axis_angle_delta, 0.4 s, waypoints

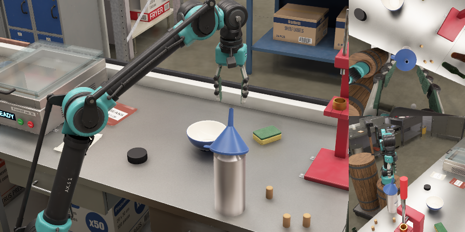R 581 -522 397, -1 0 -100, 0 -100 0, 60. Camera -926 -851 1204, 82 28 -49, 29 -95 -6

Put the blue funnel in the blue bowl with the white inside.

position: -0.2 0.1 -5.5; gripper: 3.5
